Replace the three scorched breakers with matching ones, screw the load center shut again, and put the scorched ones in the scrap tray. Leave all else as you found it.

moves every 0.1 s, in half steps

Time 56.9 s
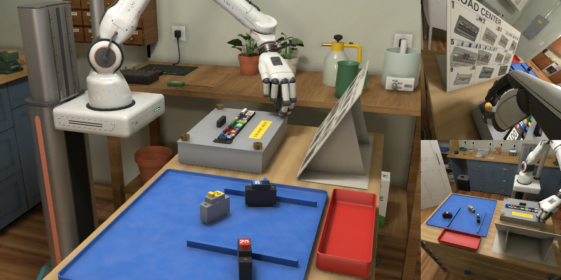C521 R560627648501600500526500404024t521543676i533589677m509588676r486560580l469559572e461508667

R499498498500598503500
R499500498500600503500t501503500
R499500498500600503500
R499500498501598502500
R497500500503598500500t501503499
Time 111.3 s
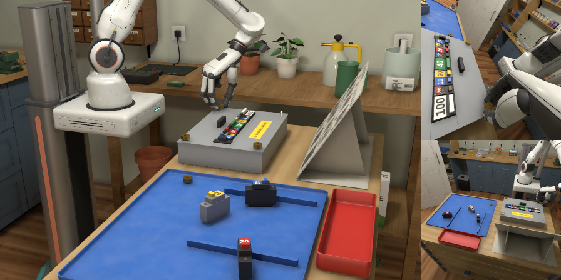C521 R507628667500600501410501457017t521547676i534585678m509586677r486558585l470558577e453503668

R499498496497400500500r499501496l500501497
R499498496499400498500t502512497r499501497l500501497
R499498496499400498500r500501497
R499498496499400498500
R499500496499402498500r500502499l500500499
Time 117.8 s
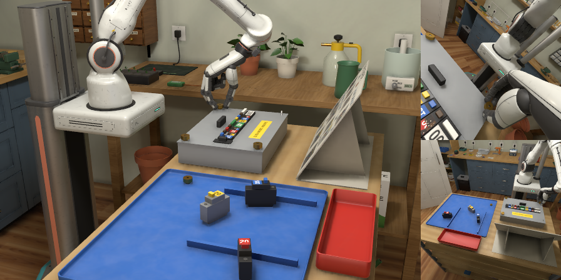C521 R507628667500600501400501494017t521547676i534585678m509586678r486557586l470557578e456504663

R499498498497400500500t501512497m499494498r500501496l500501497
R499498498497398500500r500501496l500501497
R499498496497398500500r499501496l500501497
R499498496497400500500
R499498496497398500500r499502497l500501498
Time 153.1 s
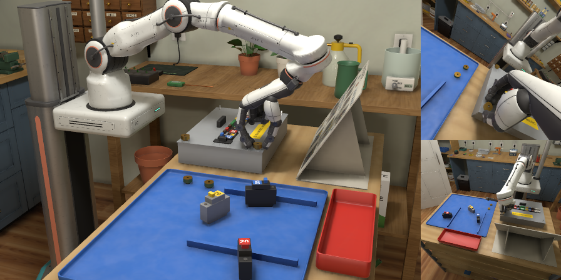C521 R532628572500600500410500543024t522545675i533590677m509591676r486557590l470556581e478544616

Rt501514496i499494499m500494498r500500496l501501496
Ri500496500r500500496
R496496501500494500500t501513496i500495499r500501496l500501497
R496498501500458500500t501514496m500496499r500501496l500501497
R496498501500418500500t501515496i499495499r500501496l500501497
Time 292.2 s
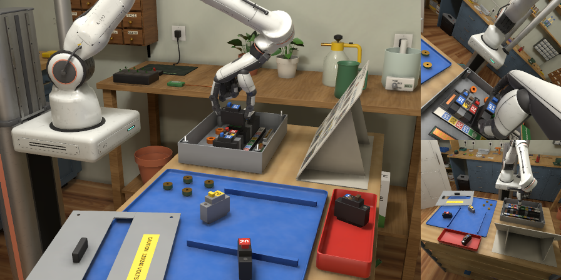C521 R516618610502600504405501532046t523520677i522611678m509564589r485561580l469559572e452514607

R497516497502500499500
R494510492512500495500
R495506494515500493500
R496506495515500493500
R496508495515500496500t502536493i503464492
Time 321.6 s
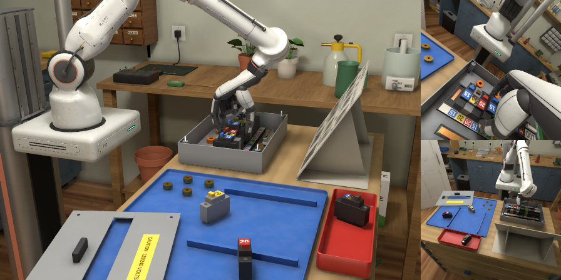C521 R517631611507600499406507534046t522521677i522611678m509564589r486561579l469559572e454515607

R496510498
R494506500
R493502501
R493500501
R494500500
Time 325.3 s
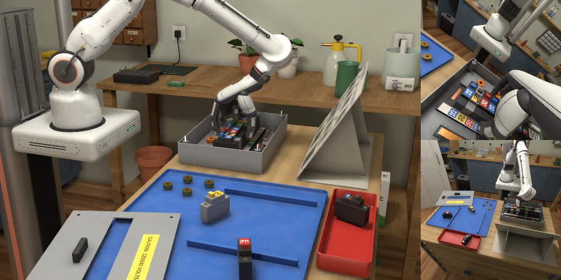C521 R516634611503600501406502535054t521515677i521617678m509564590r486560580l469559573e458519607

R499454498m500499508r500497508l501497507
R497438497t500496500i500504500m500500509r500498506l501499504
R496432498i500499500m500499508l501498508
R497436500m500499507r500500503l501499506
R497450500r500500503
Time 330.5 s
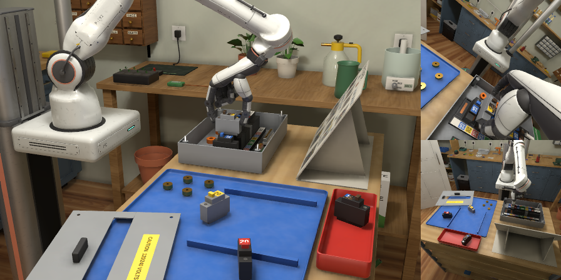C521 R512617599501600500406501534045t521521677i521611678m509563589r486560580l469559572e450512603

R499470498
hold
hold
R497498500
R497496497500498500500
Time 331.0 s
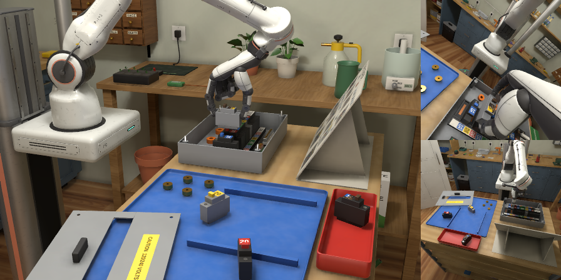C521 R512614598500600500406500534045t521521677i521611678m509563589r486560580l469559572e449511603

R496496483500490500500
R496498464500482500500
R497498437500468500500
R497498416500456500500
R498500405500448500500
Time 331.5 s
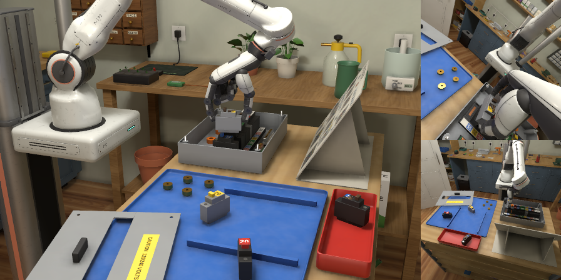C521 R512613586500600501401500511045t521521677i521611678m509563589r486560580l469559572e450512601

R500500398498444501500
R505498394497442500500
R511498394497442500500
R517498396497440500500
R524498398496438498500
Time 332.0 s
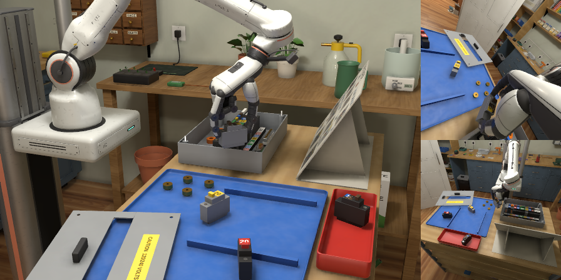C521 R514613561500600502407501463045t521521677i521611678m509563589r486560580l469559572e449512597

R534498401496438498500
R540496401496438498500
R546496406496438498500
R551498408497438497500
R556498414497440497500
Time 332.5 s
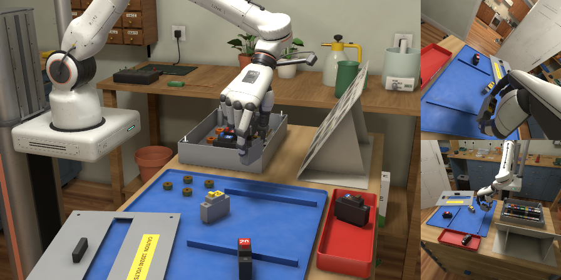C521 R525613534499600501443500418045t521521677i521611678m509563589r486560580l469559572e448512592

R563496416497440497500
R571496422498440494500
R575496424498440494500
R576496428498442494500
R579496429498444494500
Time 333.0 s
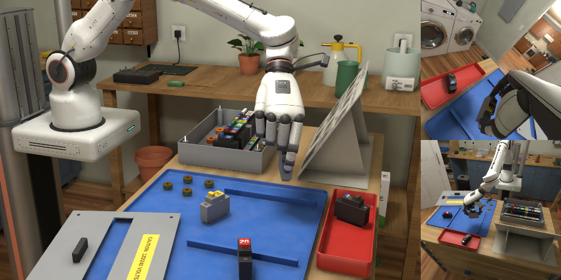C521 R545613510498600501501501400045t521521677i521611678m509563589r486560580l469559572e451518584

R580496430498444494500
R580496430498444494500
R577496433499446493500
R571496438499450493500
R560494447499458493500
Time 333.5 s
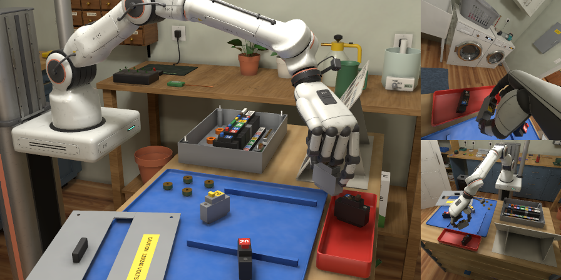C521 R566614492497600501550502413045t521521677i521611678m509563589r486560580l469559572e458533571

R551494455499466493500
R543498464499472493500
R529508476499480493500
R517512486499488496500
R508504494
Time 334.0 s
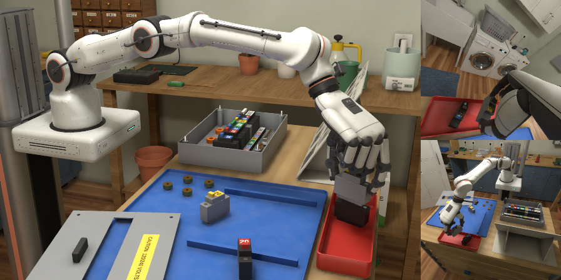C521 R575615484498600500569501427045t521521677i521611678m509563589r486560580l469559572e463552562

R504498499
R501496502499500496500
hold
hold
hold
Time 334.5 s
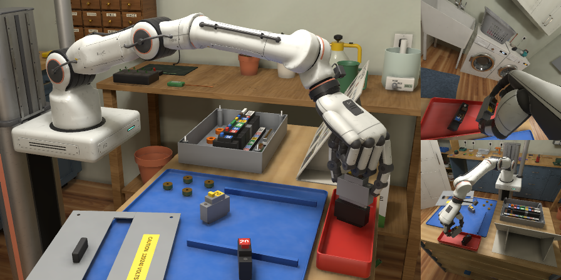C521 R576616483500600499569499427045t521521677i521611678m509563589r486560580l469559572e463552562

hold
hold
R498496504
hold
R498496504
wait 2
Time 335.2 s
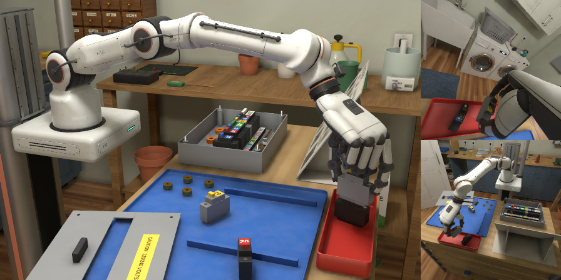C521 R576615484500600500569499427045t521521677i521611678m509563589r486560580l469559572e463551562

R495514504501500502500
R491534505
R493558504
R495564504
R497562503
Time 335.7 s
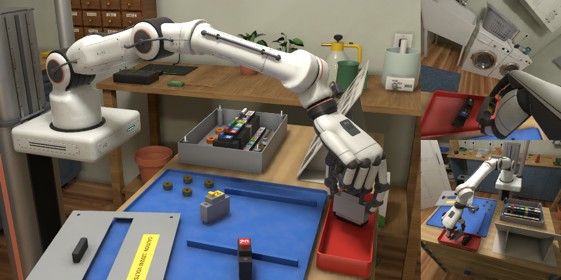C521 R575628485499600500569501427045t521521677i521611678m509563589r486560580l469559572e463552562

R498552501500498500500
R497536500
R497522503
R497508503
hold
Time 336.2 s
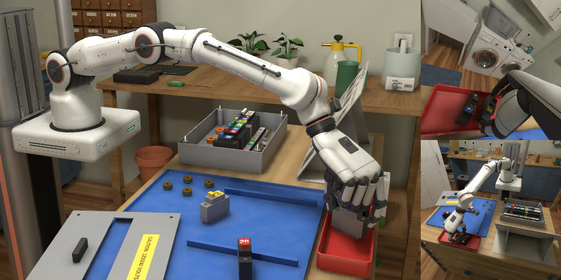C521 R575636484499600500569501428045t521521677i521611678m509563589r486560580l469559572e464555562

hold
R498498501t502527496i502473496
Rt501509499i501491499
Rt500499500i500501500
hold
Rt499498500i500501500
Rt499497500i500502500
Rt499493500i500506500m500499503r500499502l500499502
Rt499489500i500511500m500499508r500498506
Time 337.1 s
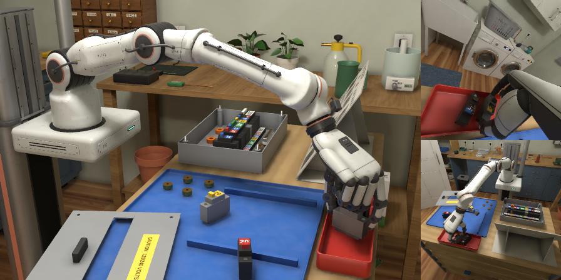C521 R576636484499600500569501428048t522519677i521614678m509563589r486560580l469559572e464555562

Rt499488500i500512500m500499508r500498505l501497507
Rt499487500i501513500m500500509r500498509l501498504
Rt499486499i501514499m500500508l501498507
Rt498485499i501516499m500500507r500499506l501499506
Rt499499500
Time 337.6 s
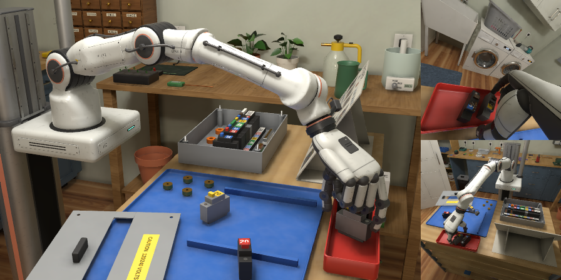C521 R575636484499600500569501428065t521507676i522625678m509562602r486557590l470556580e464555562

Rt500505501i500504500m500500502r500500503
Ri500501500l500500501
R498492501t501504500i500499500l500500501
R498484501i499498500
R498468501i499495501
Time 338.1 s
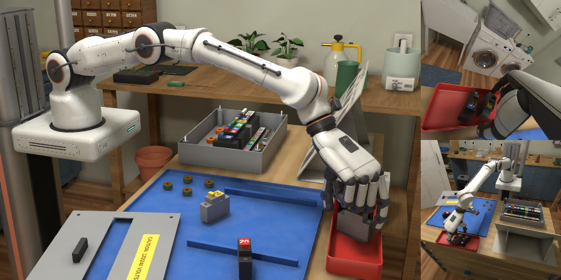C521 R576635485499600500569501428062t521511677i522628677m509562605r486557594l470555584e464555562

R497454500i499494501
R497440500i500495500
R497440503i500497500
R497460503
hold
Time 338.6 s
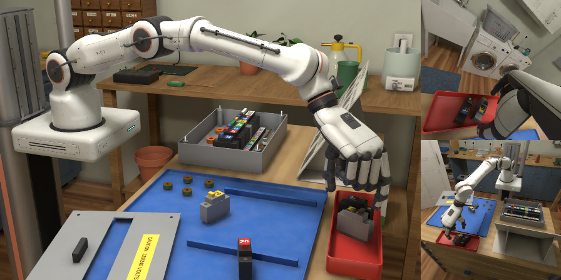C521 R576622484500600500569500428059t521512677i521621678m509562605r486557594l470555585e463551562

hold
hold
R493480504500504500500t500497500i500503500
R482468507500510500500
R462470511500522500500
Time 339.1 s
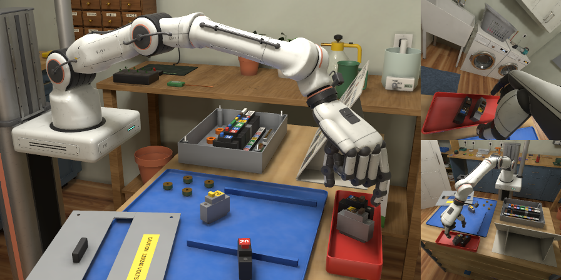C521 R574619485500600500567501426062t521510677i521623678m509562605r486557594l470555585e462548563

R443488516500532500500
R427494522500540500500
R414496525498548501500
R405498527498554504500
R401498528500558506500
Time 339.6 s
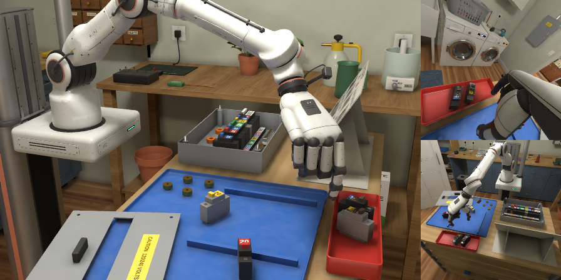C521 R557618489502600501537500407063t521509677i521624678m509562605r486557594l470555585e453525572

R398498528501560504500
R397498529501560504500
R395500531500560506500
R397500529500560506500
R397500529502562506500
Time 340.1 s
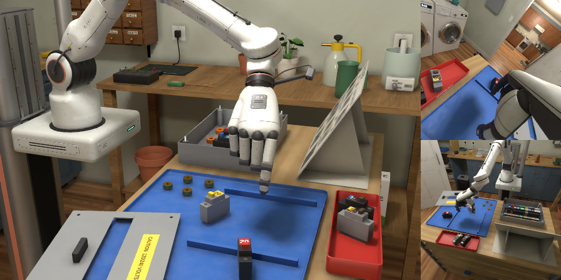C521 R527618498502600500477500403063t521509677i521624678m509562605r486557594l470555585e445514580

R397498529502562506500
R400500527502558506500
R407500526502554506500
R429506521502542506500
R458514512501524504500
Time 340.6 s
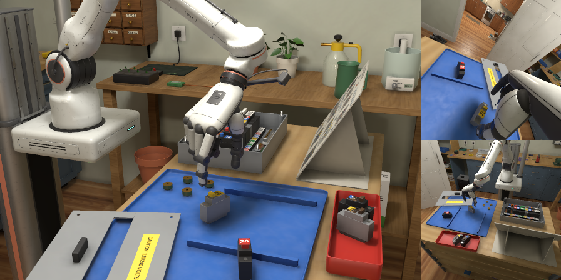C521 R504617504502600500435501424063t521509677i521624678m509562605r486557594l470555585e440510581

R480516507501512504500
hold
hold
R497498500
hold
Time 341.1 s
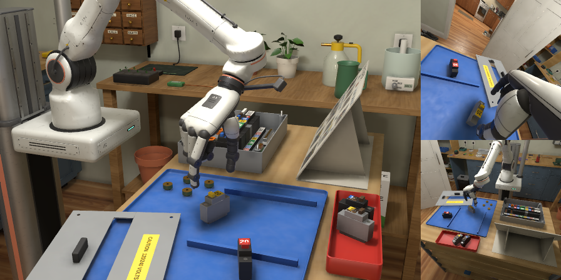C521 R500620505500600500429500429063t521509677i521624678m509562605r486557594l470555585e441511581

hold
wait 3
R498500501
hold
hold
hold
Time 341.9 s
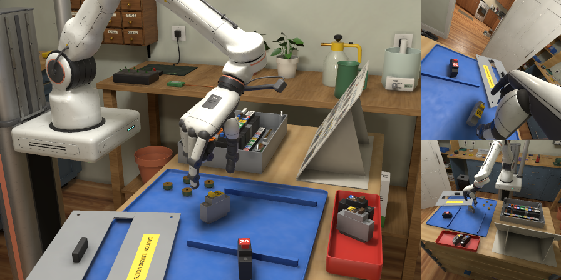C521 R500620505499600500429500429063t521509677i521624678m509562605r486557594l470555585e441511581

R500514497502502499500
R503532497
R503548497499502498500
R502552499499502498500
R499552498
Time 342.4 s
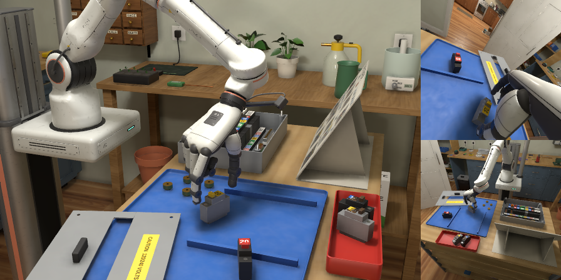C521 R501630504500600501428501431063t521509677i521624678m509562605r486557594l470555585e444515578

R499548498t500503500i500498500
R498536501t500506500i500496500
R498520501
R497508503t500504500i500496500
Rt500503500
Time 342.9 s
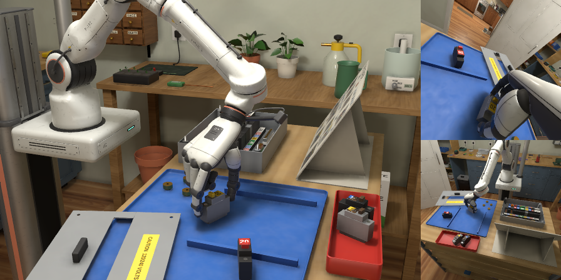C521 R501639504500600501428501431055t522515677i521619678m509562605r486557594l470555585e447518576

Rt500516499i501484499m500500497r500500497l500500498
Rt500503500i500496500m500500501r499500500l501500500
Rt500503500i500495500
Rt501513499i501486499m499500500r500500499l501500500
Rt502531495i503469495m500500495r500500496l500500496
Rt503544489i505457489l501500496
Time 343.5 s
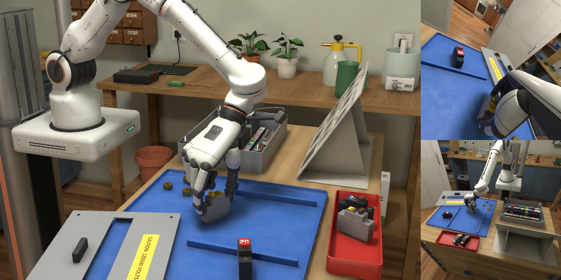C521 R501638504500600501428501431045t522521677i521612678m509562603r486557592l470556583e447518576

Rm500500495r500500496l501501496
Rt503545489i505455488m500500496r500500496l501501496
Rm500500496r500501496
Rm500500496r500501496l500501497
Rt503539491i504460491m500500496r500501496l500501497
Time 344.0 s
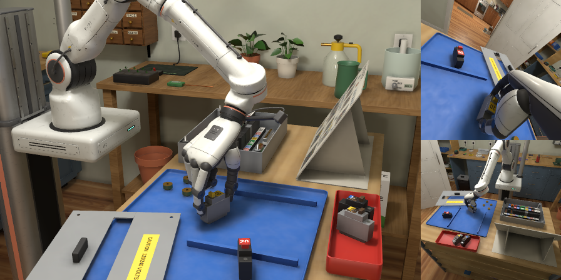C521 R501638504500600501428501431044t521522677i522612678m509562596r486557585l470557577e447518576

R498488501t503536492i503463492m500500496r500501496l500501497
R498472501t503534493i503465493m500500496r500501496l500501497
R497450500t503533493i503467493m500501496
R497436500t503532494i504468494r499502498l500501498
R500440500t502531494i504469494m500502498l500501499
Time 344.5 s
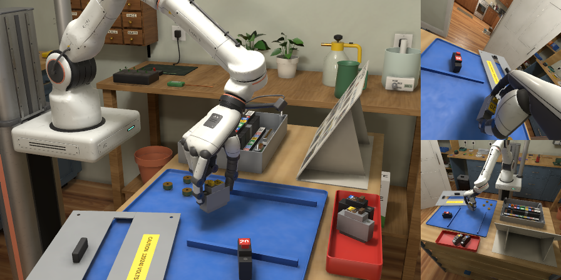C521 R501629504501600500428501431045t522522677i521612678m509563590r486559580l469559573e444514578

R500456500r499502499
R498478501t502532494i503468494r500502499
Rt502534493i503465493
R497498500t502536492i504463492
hold
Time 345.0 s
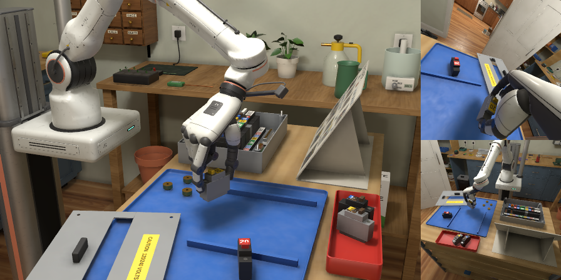C521 R501624504501600501428501431045t522522677i521612678m509564589r486561579l469559572e442513579

R498496501i504464492
hold
hold
hold
R498478501t502535493i504465493
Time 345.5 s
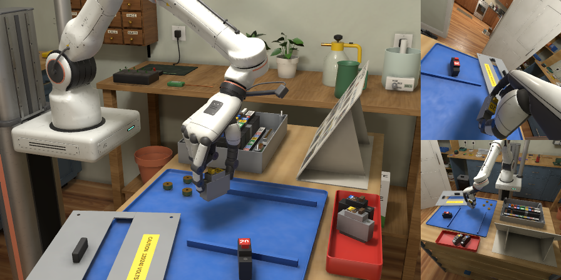C521 R501623504500600501428501431045t522522677i520612678m509564589r486561579l469559572e442513579

R498456507500502500500
R501446533500512500500
R506456563500522500500
R512474589498530501500
R512490605501536502500t502534493i505466493
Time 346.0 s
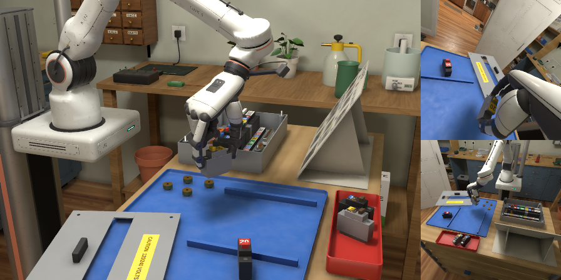C521 R503613516501600500419500442045t522522677i520612678m509564589r486561579l469559572e441510584

R512500613501538502500
R512500613501538502500
R510500612503538500500t502536492i503464492
R510500612503538500500t502538492i503462492
R512500610504536502500
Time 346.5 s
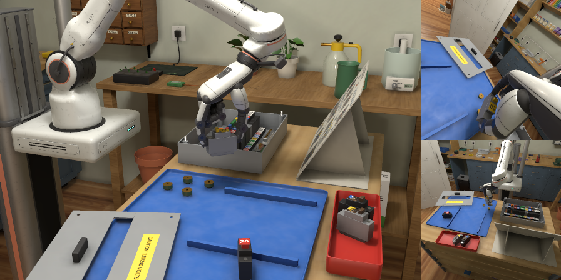C521 R506613546501600499403501474045t521522677i522612678m509564589r486561579l469559572e445510592

R512500610504536502500
R512500610503538500500
R510500612503538500500t503536492i504463492
R510498612504538499500
R510498612504538499500
